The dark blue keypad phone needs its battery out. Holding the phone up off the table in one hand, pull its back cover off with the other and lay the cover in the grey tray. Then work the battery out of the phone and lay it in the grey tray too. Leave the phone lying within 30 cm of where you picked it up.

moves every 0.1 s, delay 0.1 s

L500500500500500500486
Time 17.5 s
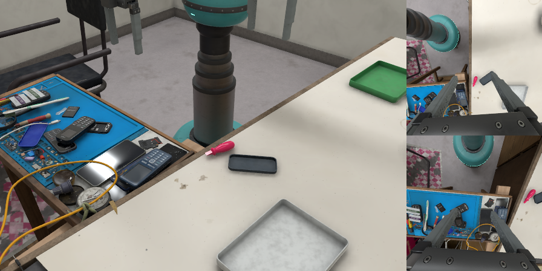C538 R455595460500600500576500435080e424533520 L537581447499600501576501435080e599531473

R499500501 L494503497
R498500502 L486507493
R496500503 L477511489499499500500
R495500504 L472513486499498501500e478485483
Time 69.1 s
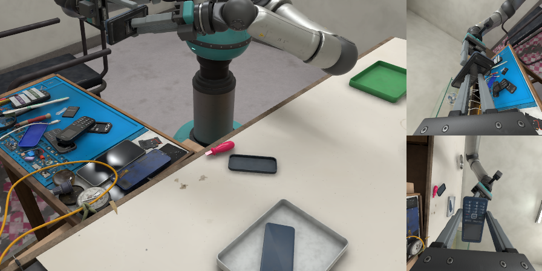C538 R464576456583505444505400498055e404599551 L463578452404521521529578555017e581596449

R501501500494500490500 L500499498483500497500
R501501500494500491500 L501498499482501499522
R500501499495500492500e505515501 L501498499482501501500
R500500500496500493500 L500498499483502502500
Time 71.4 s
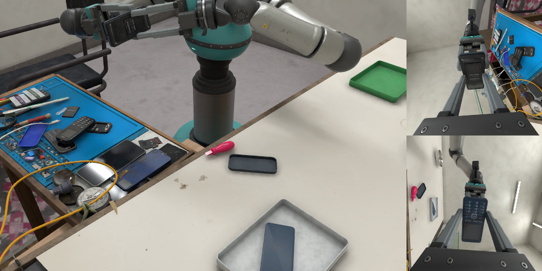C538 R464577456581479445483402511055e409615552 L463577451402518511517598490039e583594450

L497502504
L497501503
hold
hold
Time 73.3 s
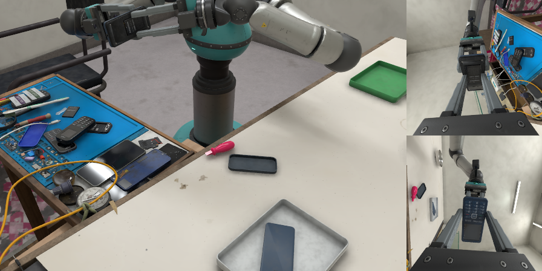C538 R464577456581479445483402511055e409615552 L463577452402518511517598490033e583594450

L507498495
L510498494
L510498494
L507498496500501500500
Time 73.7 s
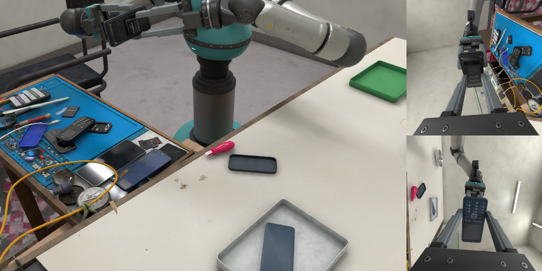C538 R464577456581479445483402511055e409615552 L467577450402519510518598490033e587591452

L502499498
hold
hold
L505500490
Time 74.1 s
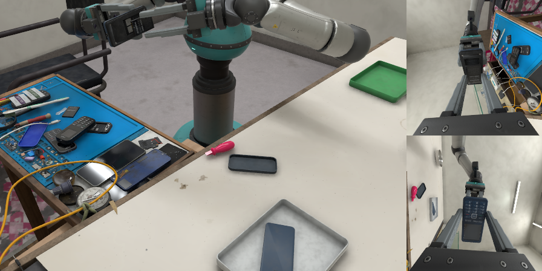C538 R464577456581479445483402511055e409615552 L468576449402519511517598490033e588590453

L511500479500499499500
L519503468498498494500
R500500500 L525506461495497488500
R501504496502500503500 L530510458494496485500
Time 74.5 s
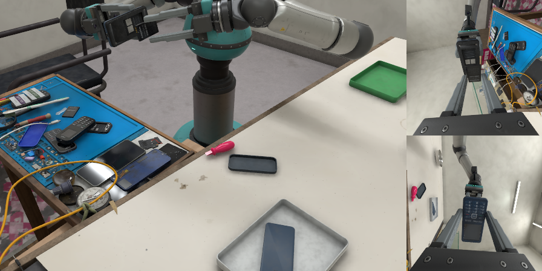C538 R464577456581479445483402511055e409615552 L473577441403522509521597489033e590588455

R501508492505500507500 L531512459494495485500
R501512488508501511500 L532513459495495485500
R501516485510501514500 L532514460495495484500
R501518485511501515500 L532515460495495484500
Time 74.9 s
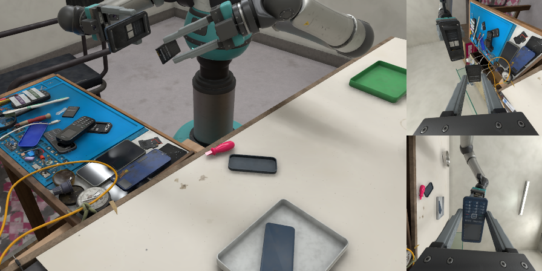C538 R464579454582488444490401507055e407610550 L484581425409541502540590484033e590588454

R500519486511501514500 L532516461494495484500
R500519486511502514500 L532516462494496485500
R500519486511502515500 L533517462494496485500
R500519487511501515500 L533518462495495484500
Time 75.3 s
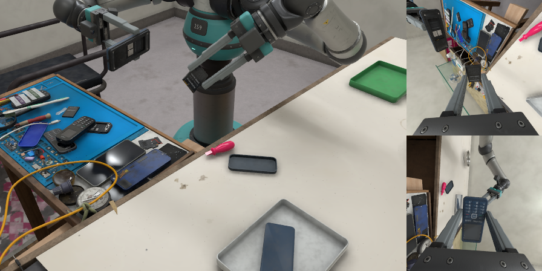C538 R464587447581514443511401491055e406599545 L498587408420560492560577480033e585590451

R499520488511501515500 L533518463495495484500
R499521489511501515500 L533519463494496485500
R499520490511501515500 L534519463494496485500
R499520490511501515500 L533520464494495484500
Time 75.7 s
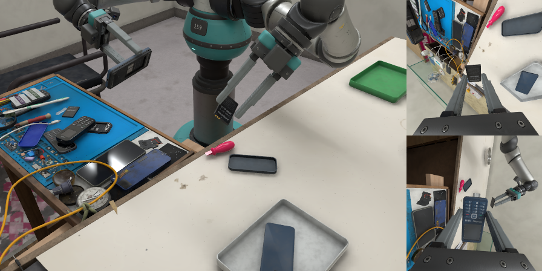C538 R464596442574541446532409474055e408589537 L513594392437575483577560479033e579590447

R498520491511501515500e511477482 L533521464494495484500
R498520492511501515500e513478481 L533522465494496485500
R498521492511502515500e515481480 L533524465494496485500
R498522493510502514500e516484480 L532525466493495485500
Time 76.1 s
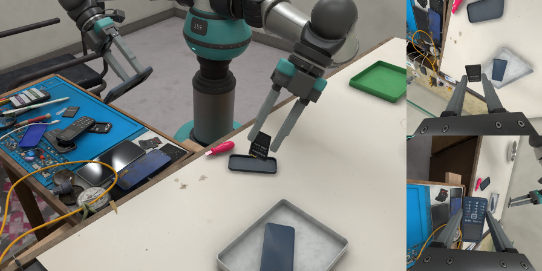C538 R464606437559568456553426458055e413579529 L529605374459587472591537480033e574589444

R498521493510501514500 L532527467493495484500
R497520494511501515500 L530529469494496484500
R498521495511501515500 L528532470494496486500
R497521497511501515500 L524536475495497489500
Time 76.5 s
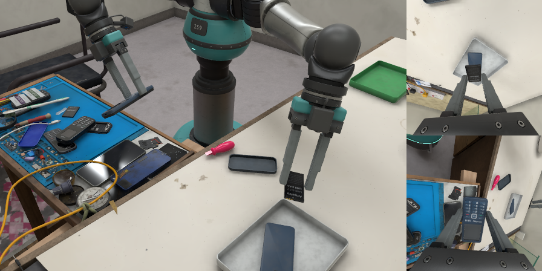C538 R463615434541585467566447447055e421573519 L543617360482591462598513484033e570589442

R497521497511501515500 L520539480496498492500
R497521497511501515500 L512534487498499496500
R497520498511501515500 L505524494
R496520499510501515500 L501512498
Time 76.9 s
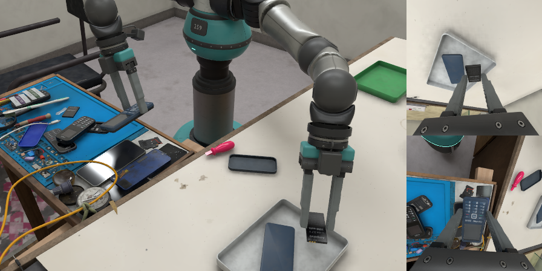C538 R461624433520596482574473439055e433571510 L551632351494590457599500487033e567593442

R496521499510501514500 L500504500
R498526499509501512500
R499530499507501509500
R499529499503500505500
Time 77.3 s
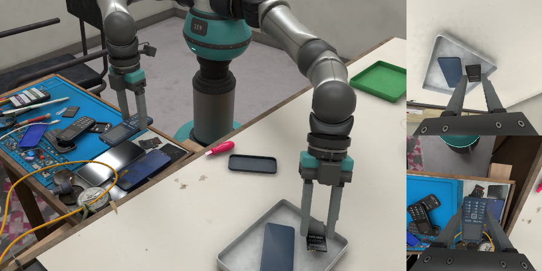C538 R460634432500600496576498435055e447574501 L552635351494590457599500487033e567595442

R499524499
R500514499
R501505500500500500500
hold
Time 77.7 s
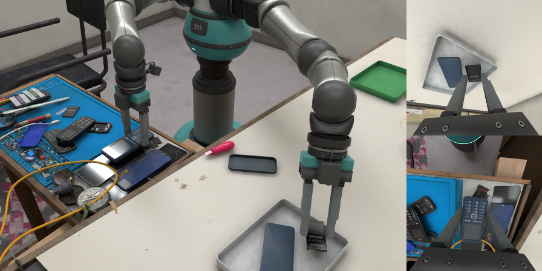C538 R460644432495600499576503435055e450580499 L552635351494590457599501487033e567595442

hold
hold
L500501499
L500503498
L501504498500500499500
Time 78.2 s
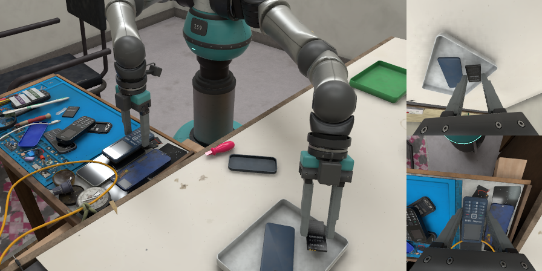C538 R460644432495600499576503435055e450580499 L552636351494590457599501487033e567595442

L501504498
R499502500 L500507499
R499505500 L500512500
R499507500 L500512500
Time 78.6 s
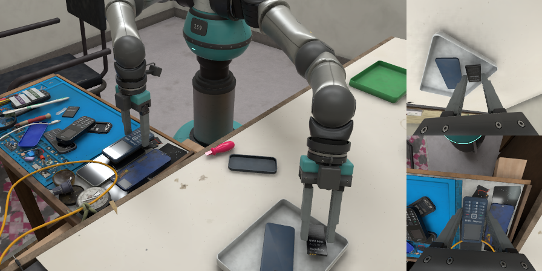C538 R460645432495600499576503435055e450580499 L552638350495590457599500487033e566595441

R500507500 L500508500
R500505500 L500505500
R501503500 L500503500
hold
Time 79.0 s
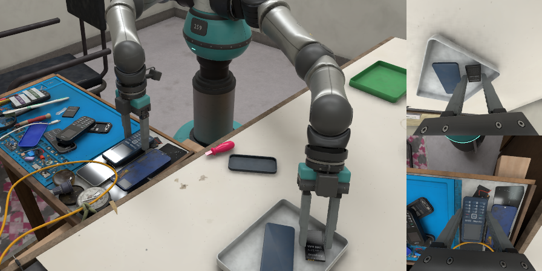C538 R459647432495600499576503435055e450581499 L552642350495590457599500487033e566597442

hold
R500500500
hold
hold
R500501500500500500511 L500500500500500500510
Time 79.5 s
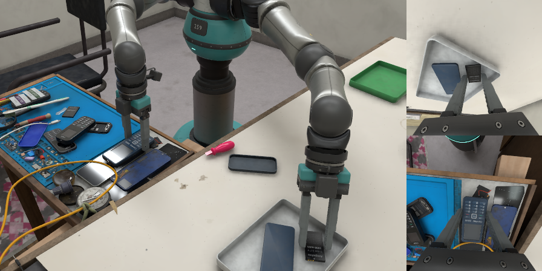C538 R460648432495600499576503435055e451581499 L552642350495590457599500487033e566597442

L500500500500500500505
hold
hold
R500498500 L500499500
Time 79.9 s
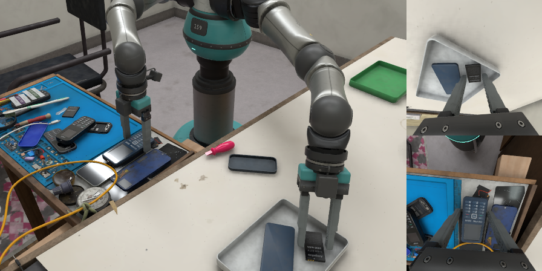C538 R460648432495600499576503435066e451581499 L552642350495590457599500487038e566597442

R500490501 L500491501
R499480503 L500481503
R497471508 L500471508e511488503
R495465513 L499465513
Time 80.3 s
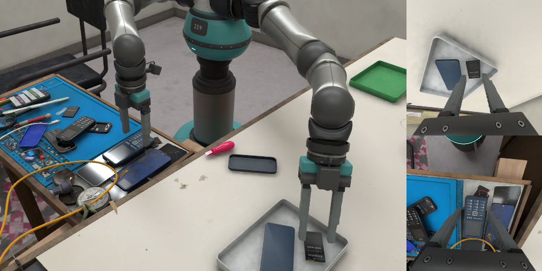C538 R459642433495600499576503435066e449579499 L552636351495590457599500487038e567596442

R493465519 L500465520
R492469522 L499469523
R492477520 L500477521500500500500
R494485515 L499485515
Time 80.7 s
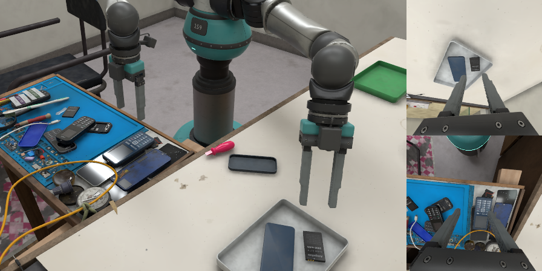C538 R456628441495600499576503435066e440568506 L552622360495590457599500487038e575591445

R498493508 L499493508
hold
R500500500
hold
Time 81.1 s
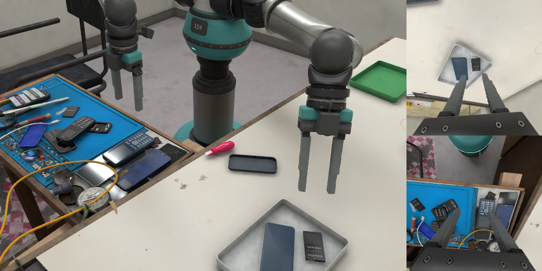C538 R455625444495600499576503435066e436565509 L551619363495590457599500487038e578590447

hold
hold
hold
hold
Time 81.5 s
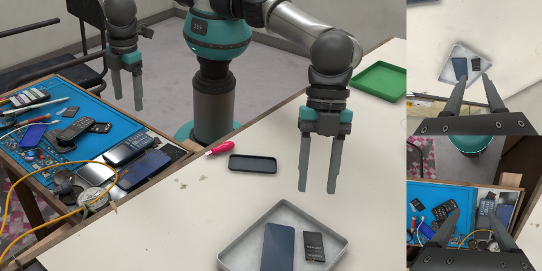C538 R455625444495600499576503435066e436565509 L551620363495590457599500487038e578590447

hold
hold
hold
hold
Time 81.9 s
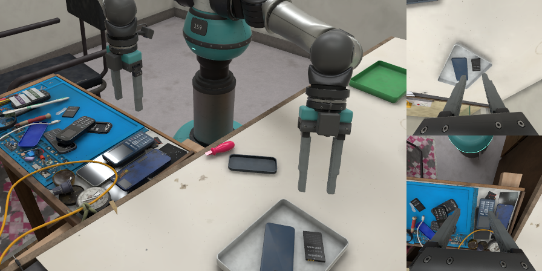C538 R455625444495600499576503435066e436565509 L551620363495590457599500487038e578590447

done
